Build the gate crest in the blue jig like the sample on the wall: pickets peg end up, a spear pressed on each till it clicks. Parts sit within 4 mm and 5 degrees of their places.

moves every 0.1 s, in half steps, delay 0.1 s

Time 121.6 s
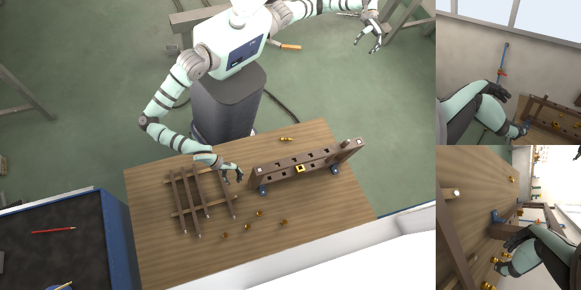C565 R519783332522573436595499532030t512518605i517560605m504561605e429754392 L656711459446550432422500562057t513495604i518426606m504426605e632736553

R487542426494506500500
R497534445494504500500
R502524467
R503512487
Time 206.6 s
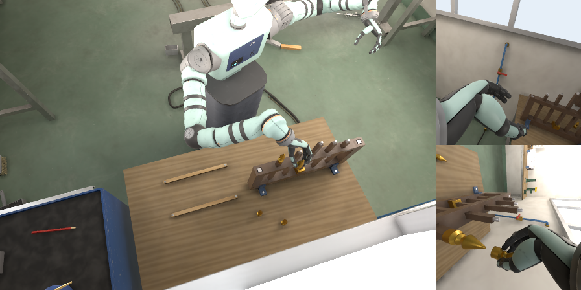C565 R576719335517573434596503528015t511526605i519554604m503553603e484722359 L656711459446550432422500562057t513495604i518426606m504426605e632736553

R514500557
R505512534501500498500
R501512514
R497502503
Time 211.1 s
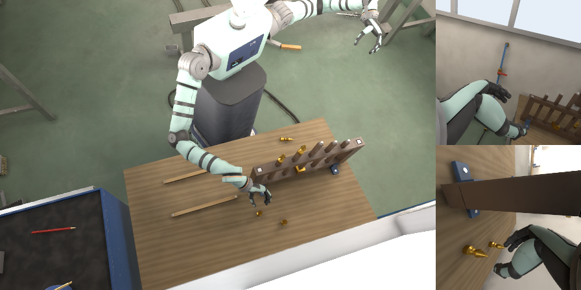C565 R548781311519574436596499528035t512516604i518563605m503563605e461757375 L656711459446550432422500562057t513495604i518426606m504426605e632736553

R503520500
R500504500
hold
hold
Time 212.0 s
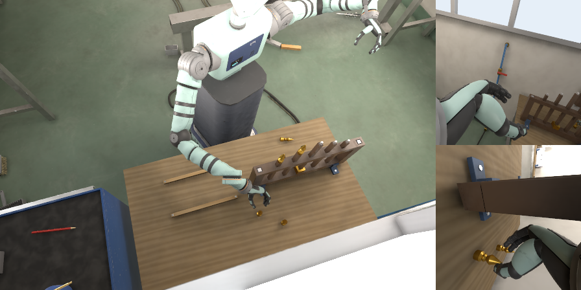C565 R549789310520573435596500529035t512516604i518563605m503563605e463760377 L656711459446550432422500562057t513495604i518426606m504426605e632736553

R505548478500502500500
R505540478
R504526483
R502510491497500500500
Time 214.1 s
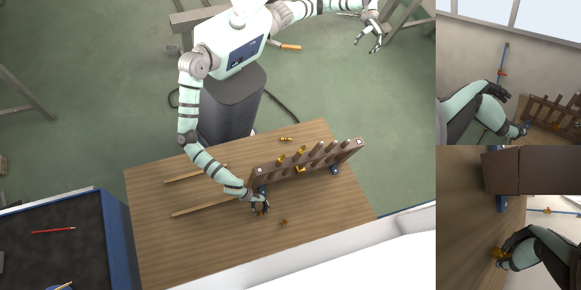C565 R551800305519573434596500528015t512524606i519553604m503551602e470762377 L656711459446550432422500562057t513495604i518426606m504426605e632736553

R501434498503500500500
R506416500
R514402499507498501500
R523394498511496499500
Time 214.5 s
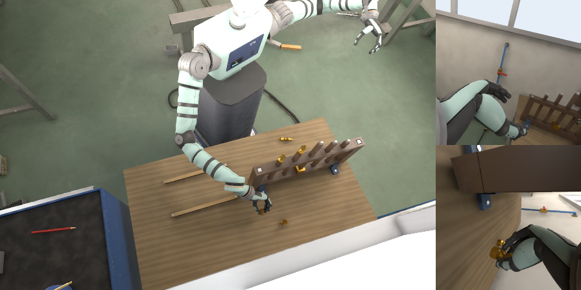C565 R551787304519574435596500528015t512524606i519553604m503551602e468758374 L656711459446550432422500562057t513495604i518426606m504426605e632736553

R533392502511496499500
R538394509508498499500
R540398518506500500500
R542400525
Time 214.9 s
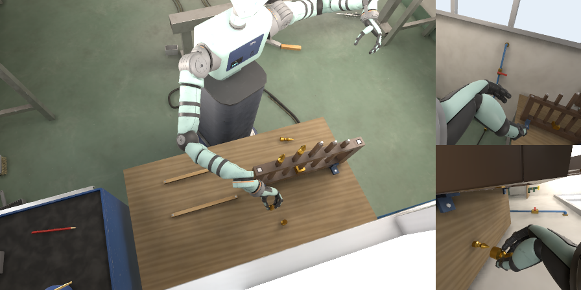C565 R558765305520578441595498530015t512524606i519553604m503551602e473746366 L656711459446550432422500562057t513495604i518426606m504426605e632736553

R545402533500500497500
R547406540
R549412545498502499500e543464490
R550414549
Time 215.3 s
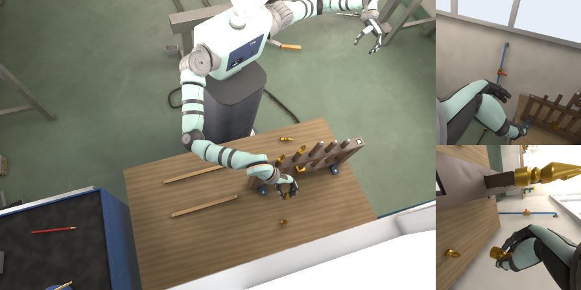C565 R569744312521579442595497530015t512524606i519553604m503551602e480736362 L656711459446550432422500562057t513495604i518426606m504426605e631736553

R552416553
R554418554500498500500
R553422558503498500500
R552428566504498501500
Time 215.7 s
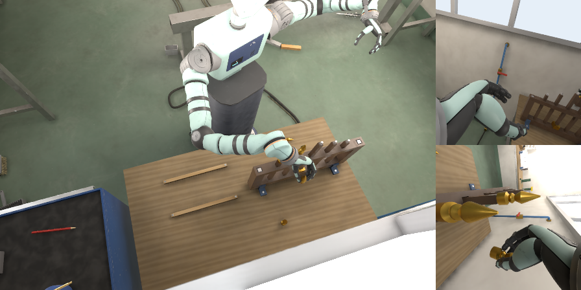C565 R581726322520578441596497529015t512524606i519553604m503551602e491726361 L656711459446550432422500562057t513495604i518426606m504426605e632736553

R548438576503498503500
R543446585503498503500
R535458585502500501500
R527470582500502503500
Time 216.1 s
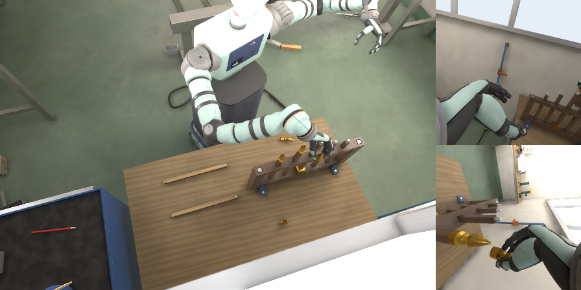C565 R592713339519580443595498530015t512524606i519553604m503551602e502716362 L656711459446550432422500562057t513495604i518426606m504426605e631736553

R516488561
R507504538
R501506517
hold
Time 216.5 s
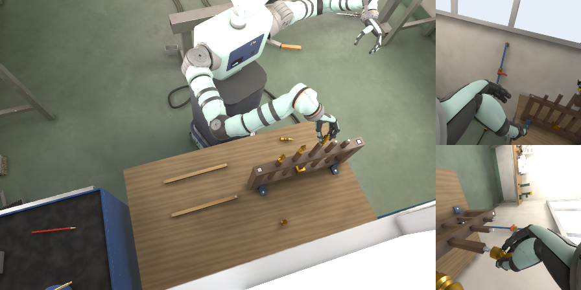C565 R597710352517580443596500529015t512524606i519553604m503551602e507712363 L656711459446550432422500562057t513495604i518426606m504426605e632736553

R497498500500500500500
hold
hold
R496498502497500503500
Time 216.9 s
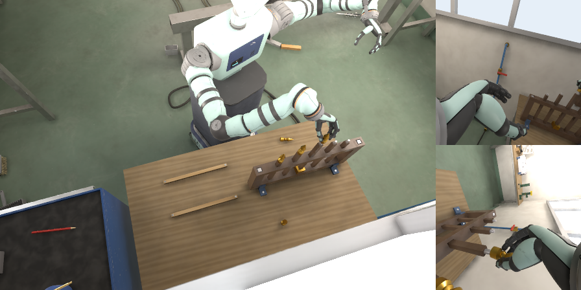C565 R598711353517581443596500529015t512524606i519553604m503551602e507712363 L656711459446550432422500562057t513495604i518426606m504426605e632736553

R497498500495500503500
R499498502493500505500
R499500502495500506500
R497500503495500506500
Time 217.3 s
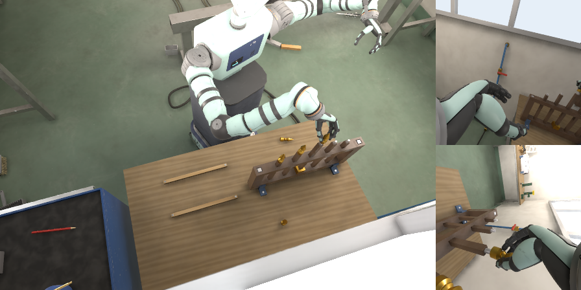C565 R598711353515579441596504529015t512524606i519553604m503551602e508712364 L656711459446550432422500562057t513495604i518426606m504426605e632736553

R497500503496500505500
R497506500497500503500
R497512500
R496514502
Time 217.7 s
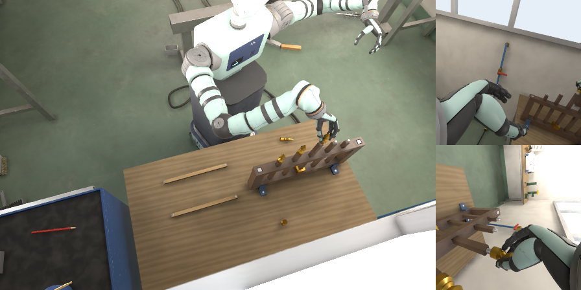C565 R598712353512578438596508528015t512524606i519553604m503551602e509711364 L656711459446550432422500562057t513495604i518426606m504426605e632736553

R494512500
R496506499
hold
hold
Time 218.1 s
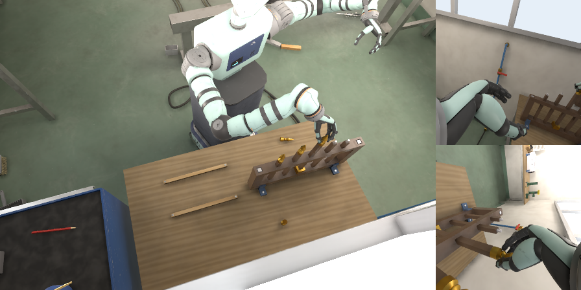C565 R598715353512578438596508529015t512524606i519553604m503551602e508713364 L656711459446550432422500562057t513495604i518426606m504426605e632736553

R496496502t500511497i500495498m500496498
R496496502t500504499i500498499m500498499
R497494503t500499500i500501500m500501500
R496490505t500499500i500502500
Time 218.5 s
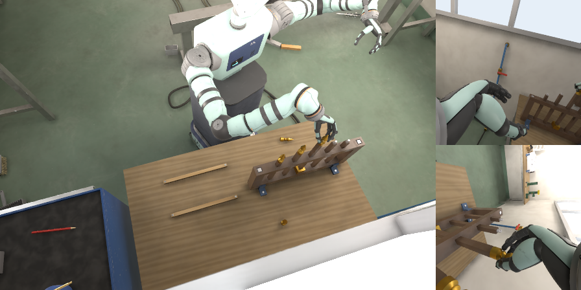C565 R598715353512578438596508529017t512523606i519553604m503552602e508713364 L656711459446550432422500562057t513495604i518426606m504426605e632736553

R494482510t500499500i500502500m500502500
R492470519t500498499i500503500m500502500
R482452530500500497500t500494499i500506501m500506501
R467440529500496494500t500491499i499510501m500511502e490476497
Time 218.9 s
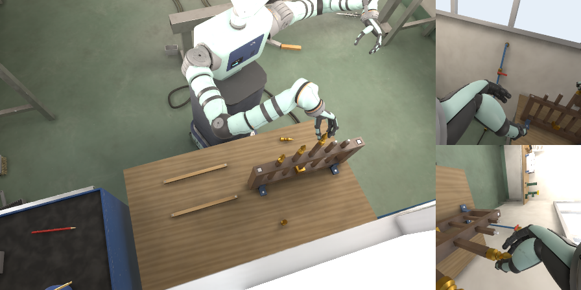C565 R597711356512578438596508529021t512521606i519556604m503554603e508711364 L656711459446550432422500562057t513495604i518426606m504426605e632736553

R440446499498490490500t501494499i499508501m500509502
R420468461497486485500t501498499i499504500m500505501
R427494429496488486500i499499501m500500501
R444518409495490493500t500501500
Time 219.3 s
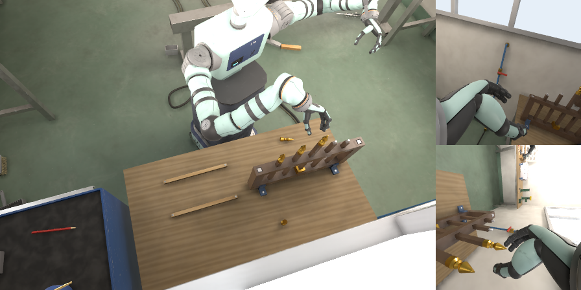C565 R585702353524575438593500536036t513515605i518564605m503563605e498710361 L656711459446550432422500562057t513495604i518426606m504426605e632736553

R456532404496490499500
R460542408497490500500e466548500
R457548415497488500500e469548502
R451552419496486502500e469540502
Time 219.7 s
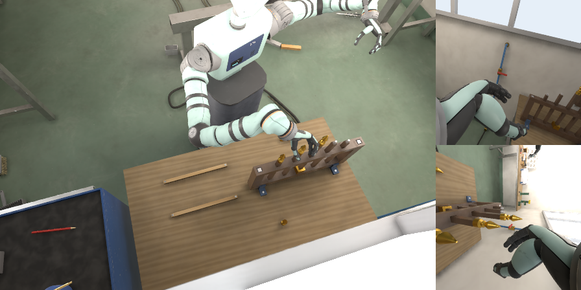C565 R575710333530573439590499543034t513516605i517562606m503563605e487720359 L657711459446550432422500562057t513495604i518426606m504426605e632736553

R449548424495488503500e475532502
R452542433496490502500
R462528449496492502500
R473514467
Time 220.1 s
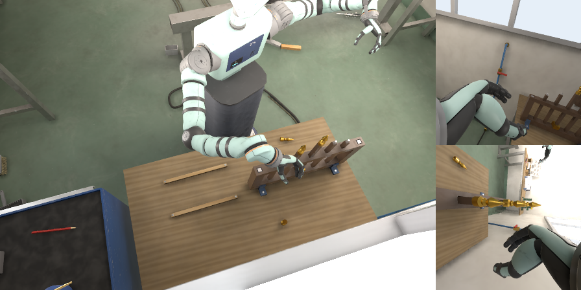C565 R565720317535572440586502551034t513516605i517562606m503562605e481727360 L656711459446550432422500562057t513495604i518426606m504426605e632736553

R485504484
hold
hold
R499496502
hold
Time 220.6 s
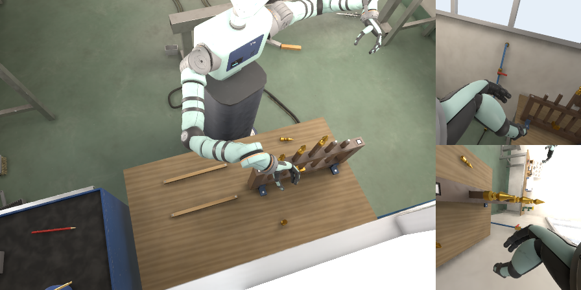C565 R563722313535571439585503552034t513516605i517562606m503562605e480728360 L656711459446550432422500562057t513495604i518426606m504426605e632736553

hold
R497502500 L497500500
R498514499502500501500e498510496 L497512500e499500507
R500530500e495522490 L498528499e498506511
R500542500e492538488 L500540497502500501500e499522507
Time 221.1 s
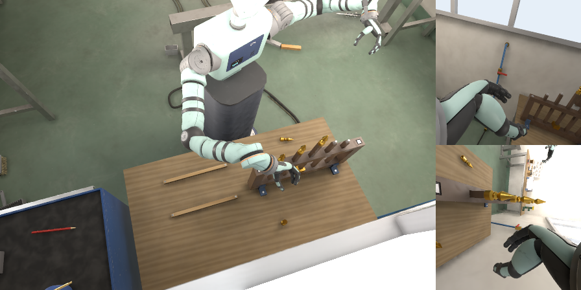C565 R563723313534572439585503552034t513516605i517562606m503562605e479729360 L656713459446550432422500562057t513495604i518426606m504426605e631736554

R498550499e491546489 L500548497e498534506
R498550499e491546489 L500546500e497538503
R497540500e495540488 L497538503e499536502
R496534502e495538488 L496536502e501536498
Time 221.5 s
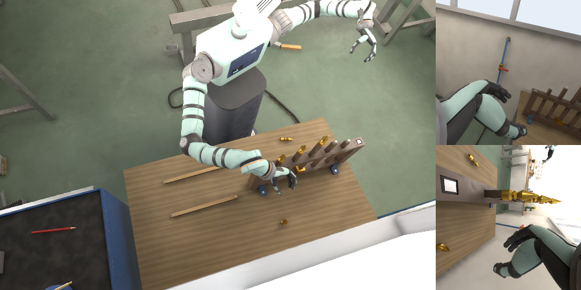C565 R564735313534572440585503552034t513516605i517562606m503562605e477738358 L657724458446550433422499562057t513495604i518426606m504426605e630743556

R497534503e496538486 L496536502e503538497
R499538502e496540486 L499538502e503540497
R497538500e496540486 L499536502e503540497
R497534500e496538486 L497534500e503540497
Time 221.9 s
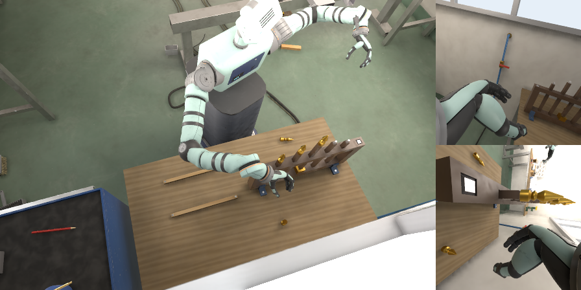C565 R564744313534572440585503552034t513516605i517562606m503562605e475747355 L657733458446550433422499562057t513495604i518426606m504426605e630752556

R496532502e496536486 L496532502e504540495
R497530503e496536486 L495532503e501540496
R496526505e495532485 L496528505e503538497
R496514505e495526485 L496518505498500499500e504532495
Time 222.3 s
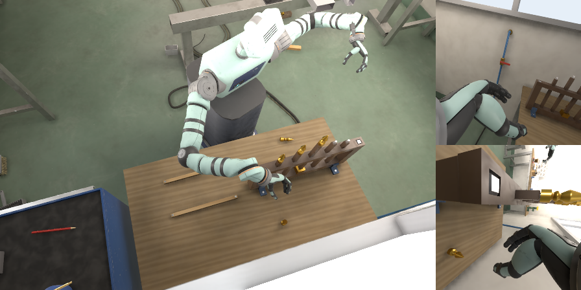C565 R563752313534572440585503552034t513516605i517562606m503562605e474755352 L657741458446550432422499562057t513495604i518426606m504426605e630761555

R495500503e498510490 L495502503
Re498498499 L495494503
R496492505500500497500
R497500503
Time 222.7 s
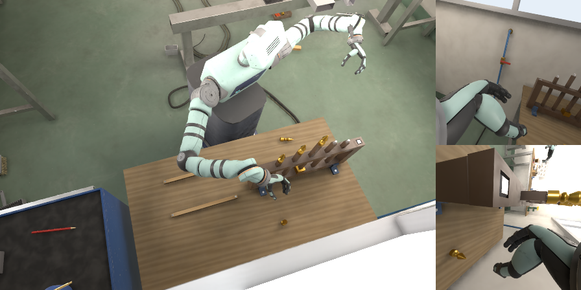C565 R563754313534572440585503552034t513516605i517562606m503562605e472757350 L656743458446550432421500562057t513495604i518426606m504426605e630765555

R498504499500500500500
R500504497
R502512494
R506526490497500500500
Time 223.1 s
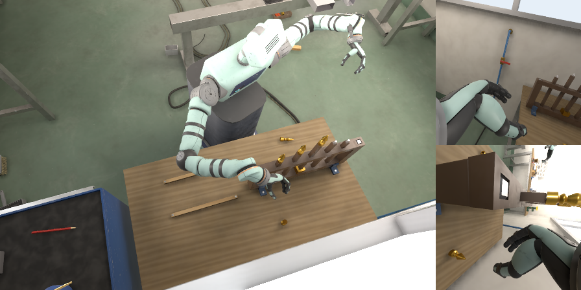C565 R563754313535572439585503552034t513516605i517562606m503562605e472757350 L656743459446550432422500562057t513495604i518426606m504426605e630765555

R513548479491496498500
R519564469487488497500
R519580466487480497500
R513592469491474495500
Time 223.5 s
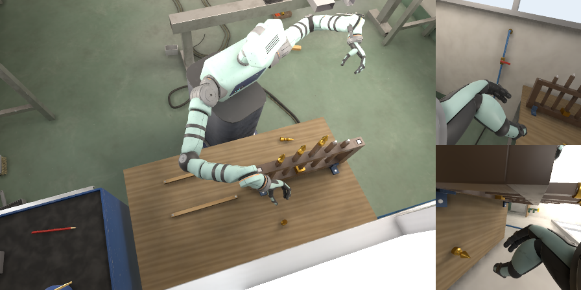C565 R566764309538568437583505555034t513516605i517562606m503562605e474764351 L656743459446550432421500562057t513495604i518426606m504426605e630765555

R508588470498474493500
R506578471504476493500
R505558478505484494500
R507538485
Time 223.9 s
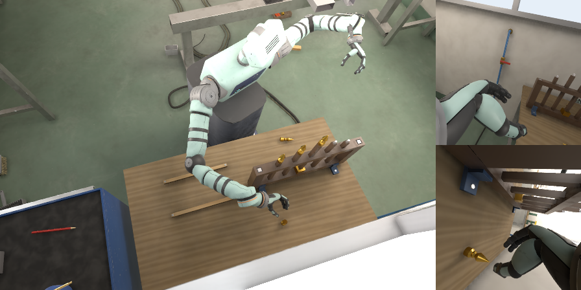C565 R569783302553565445571502570034t513516605i517562606m503562605e480776353 L656743459446550432421500562057t513495604i518426606m504426605e630765555

R507520492500498500500
hold
hold
hold
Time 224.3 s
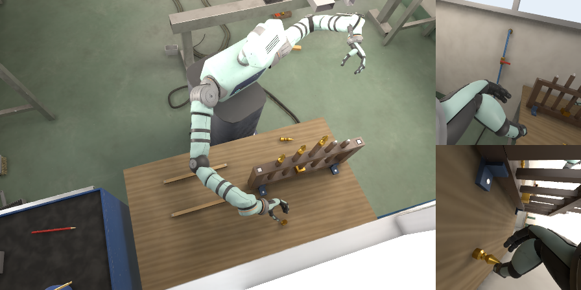C565 R571789299555565447569501573034t513516605i517562606m503562605e483778353 L656743459446550432422500562057t513495604i518426606m504426605e630765555

R501512496
R507528492
R513540488
R517544483500502497500
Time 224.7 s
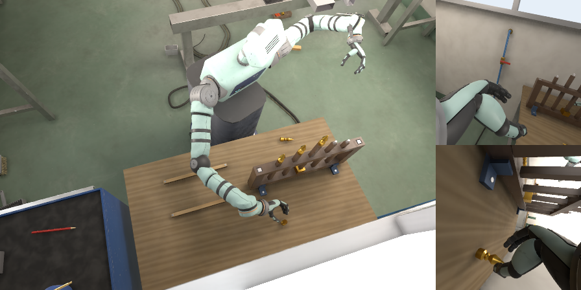C565 R572792298555565447569501573034t513516605i517562606m503562605e485780354 L656743459446550432421500562057t513495604i518426606m504426605e630765555

R517536483
R513522488
R507508492
hold
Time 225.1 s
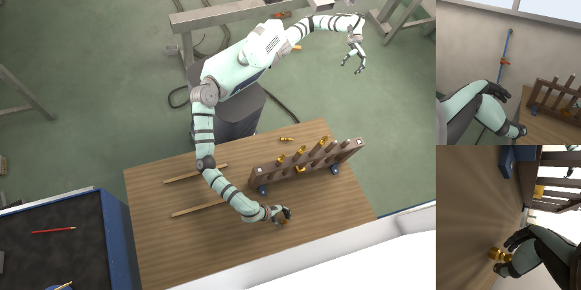C565 R576800295556564447569500572034t513516605i517562606m503562605e491782355 L656743459446550432422500562057t513495604i518426606m504426605e630765555

hold
R497498503
Rt501507500i500494500m500495500
Rt500509500i502496501m500496501
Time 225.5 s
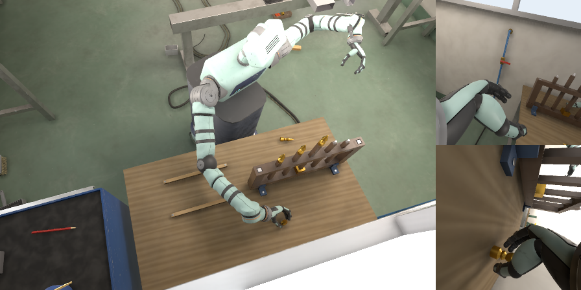C565 R576801294555564447569500572034t513516605i517562606m503562605e491782355 L656743459446550432422500562057t513495604i518426606m504426605e630765555

Rt500510499i501491498m500492497
Rt501510499i500491498m500492497
Rt501510499i500492498m500492497
Rt501511498i500492497m500493498
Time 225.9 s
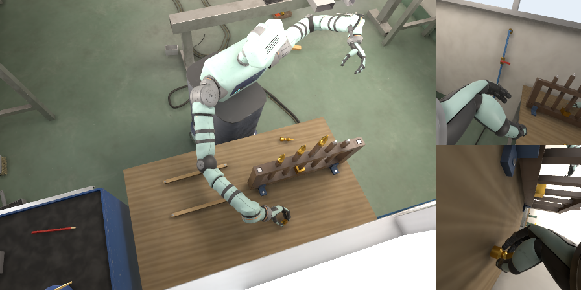C565 R576801294555564447569500572018t513524605i519555605m503555603e491782355 L656743459446550432422500562057t513495604i518426606m504426605e630765555

Rt501513497i500492497m501493497
Rt500513497
Rt499514497i499493498
hold
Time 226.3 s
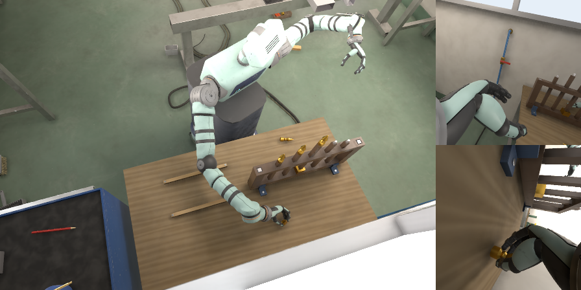C565 R576801294555564447569500572016t513524605i519553604m504552603e491782355 L656743459446550432422500562057t513495604i518426606m504426605e630765555

Rt499514496
hold
hold
R497478500
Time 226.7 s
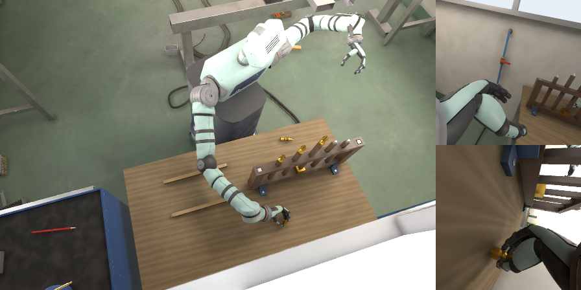C565 R576801294555564447569500572016t511524606i519552604m504552603e491782355 L656743459446550432422500562057t513495604i518426606m504426605e630765555

R499458502
R500440503
R503424505
R511410512
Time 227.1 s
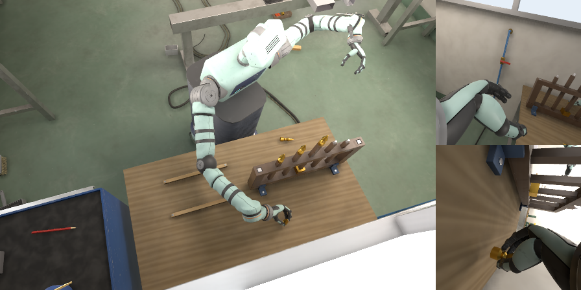C565 R576793294555564447569500572016t511524605i519552604m504552603e491778353 L656743459446550432422500562057t513495604i518426606m504426605e630765555

R517400517499502502500
R523398522
R529400528499502502500
R533402529499504502500
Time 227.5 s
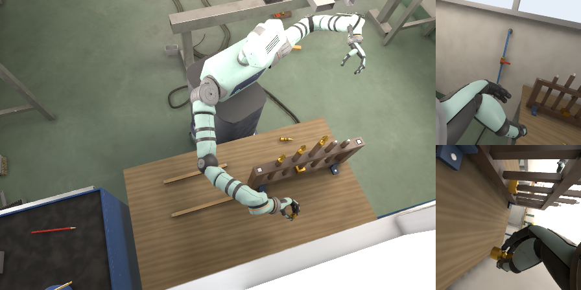C565 R580773298554564446570501571016t511524605i519552604m504552603e493769350 L656743459446550432422500562057t513495604i518426606m504426605e630765555

R535402530497504500500
R537404534499504502500
R537406537499506502500
R537408540499506502500
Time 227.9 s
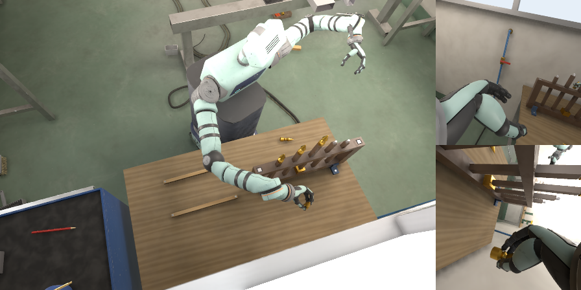C565 R588752304551565444572503569016t511524605i519552604m504552603e500756349 L656743459446550432422500562057t513495604i518426606m504426605e630765555

R540412542500506503500
R545414546502508504500
R544416551502508504500
R545422558502508504500
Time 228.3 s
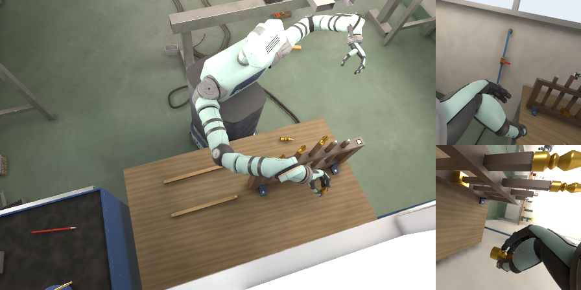C565 R598733313546566441576505565016t511524605i519552604m504552603e510743351 L656743459446550432422500562057t513495604i518426606m504426605e630765555

R547426562502510504500
R546430566505510504500
R544436572505510504500
R540446579503510503500
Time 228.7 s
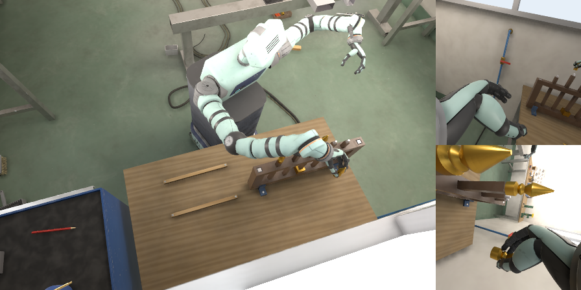C565 R609717326540569440580506560016t511524605i519552604m504552603e522728358 L656744459446550432422500562057t513495604i518426606m504426605e630765555

R536454587503510500500
R523472593503512500500
R507494593501512498500
R490524579503510497500e483516483
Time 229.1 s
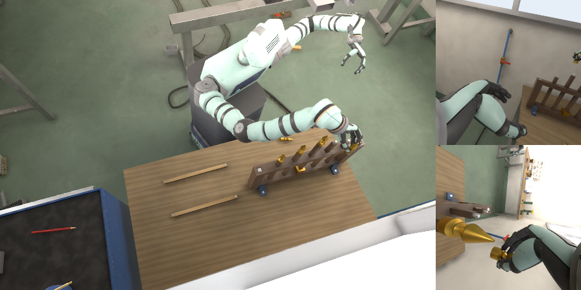C565 R617708345533571438585507553016t511524605i519552604m504552603e529720365 L656744459446550432422500562057t513495604i518426606m504426605e630765555

R479548555503508497500e472530471
R480550530e477532475
R487536512501500498500
R493520505
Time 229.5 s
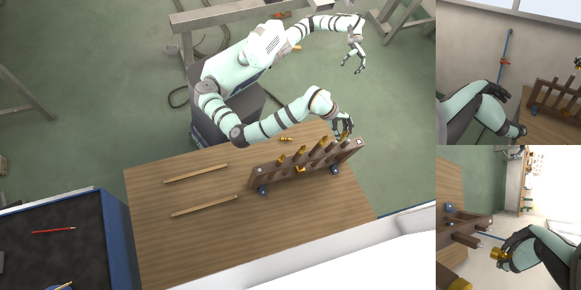C565 R615716357531571436588505547016t511524605i519552604m504552603e524724360 L656743459446550432422500562057t513495604i518426606m504426605e630765555

hold
hold
hold
hold
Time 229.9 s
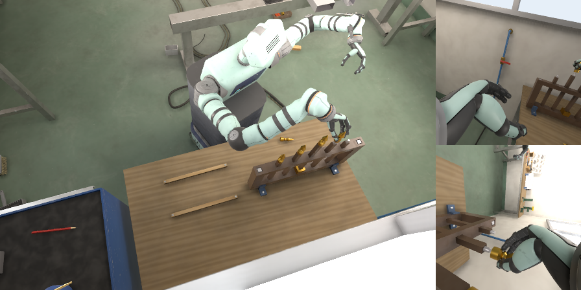C565 R615719358531571437588504548016t511524605i519552604m504552603e523726359 L656744459446550432422500562057t513495604i518426606m504426605e630765555

hold
hold
R496496499
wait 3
R496500502500500497500
R497504503500500494500
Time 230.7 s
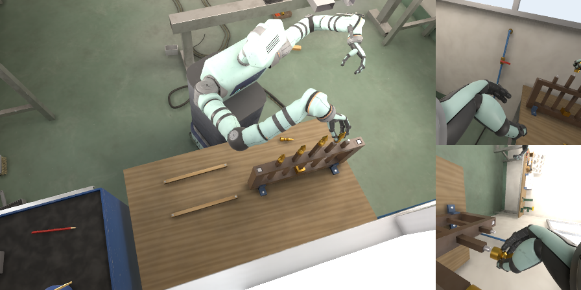C565 R615719358531571437588504548016t511524605i519552604m504552603e523726359 L656743459446550432422500562057t513495604i518426606m504426605e630765555

R497506503500500494500
R497508503500500494500
R496510502
R497512500
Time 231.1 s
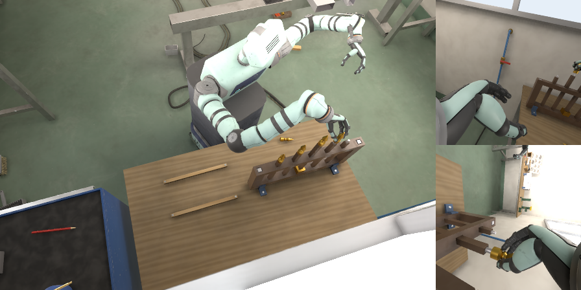C565 R615721358534570437588501548016t511524605i519552604m504552603e522729358 L656743459446550432422500562057t513495604i518426606m504426605e630765555

R497512500
R496510502
R496504502
hold
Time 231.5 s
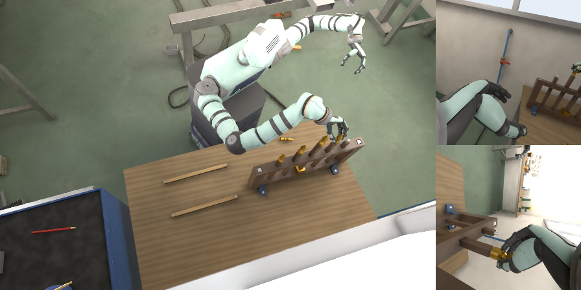C565 R615724358534569437588501548016t511524605i519552604m504552603e521731357 L656743459446550432422500562057t513495604i518426606m504426605e630765555

hold
Rt500507498i500497499m500497499 L485506490498502499500t500494500i500503500m500506500
R496496502t501500500i500499500m500499500 L473518477497506497500t500489500i500509500m500511500
R495494503t500499500i500501500m500501500 L460532463494512495500i500510500m500507500
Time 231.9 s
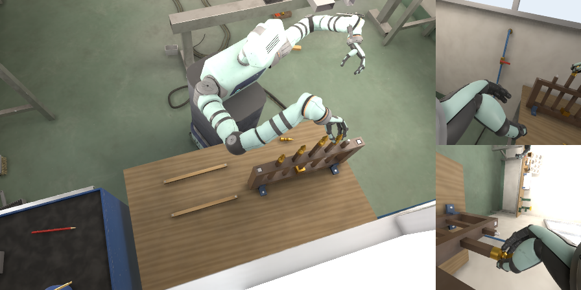C565 R615725358534569437588501548016t511524605i519552604m504552603e521731357 L655744458446550432422500562055t513494604i518427606m504427605e630766555

R493492505t500499500i500502500m500502500 L450546451492518493500t500496500i500505500m500505500
R491484511t500499500i500503500m500503500 L445554442491526489500t500497500i500504500m500503500
R484474518t500498500i500503500m500503500 L444558436490530487500t500495499i500505499m500504499
R468464528t501491499i500509501m500509501 L444556430492532485500t500499500i500502500m500501500
